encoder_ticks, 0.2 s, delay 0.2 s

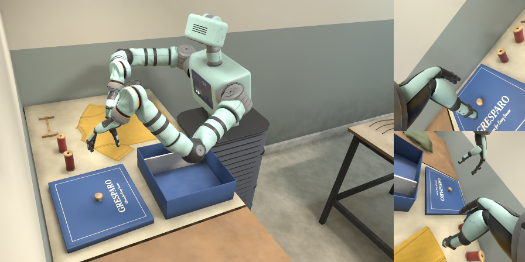R joints 96 39 -60 95 94 -79 54, 553 46 183, 2 4 -100, 69 73 4, 43, tips 13 1 105, 13 77 105, 5 37 62. L joints 71 41 -5 87 87 -130 62, 642 267 229, 0 0 -100, -99 11 0, 74, tips 13 3 105, 17 -83 106, 3 -84 105. Torso joints 172. Base. Camera 846 1207 923, -43 -72 -55, -88 46 8
3139,2493,1363,3132,3117,1148,2665,43,13,1,105,13,77,105,5,37,62,2858,2512,1995,3037,3039,567,2756,74,13,3,105,17,-83,106,3,-84,105,172,0,0,2048

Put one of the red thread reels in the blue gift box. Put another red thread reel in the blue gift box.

3130,2514,1362,3013,3101,1152,2640,51,13,-4,105,13,83,105,5,36,62,2901,2424,1940,2950,2916,677,2685,68,13,-1,105,17,-80,106,4,-81,105,172,0,0,2048
